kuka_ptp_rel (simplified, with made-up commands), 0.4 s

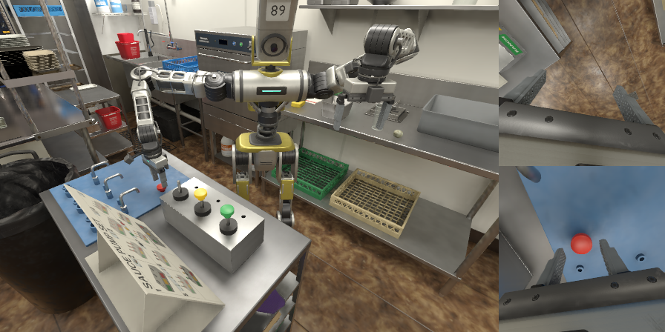R joints 61 102 -86 119 -97 65 63, 267 -452 60, 0 0 -100, -70 -71 0, 56. L joints 134 37 -114 86 124 -97 44, 452 199 372, 0 0 -100, 0 100 0, 110. Torso joints 466. Base. Camera 1055 -130 646, -83 4 -55, 5 100 0

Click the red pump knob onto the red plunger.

R: PTP_REL {A1 -2.26, A2 -2.35, A3 -2.35, A4 -1.85, A5 -2.43, A6 -4.07, A7 1.24}
L: PTP_REL {A1 0.02, A2 0.05, A3 0.00, A4 0.04, A5 -0.01, A6 0.00, A7 0.00}
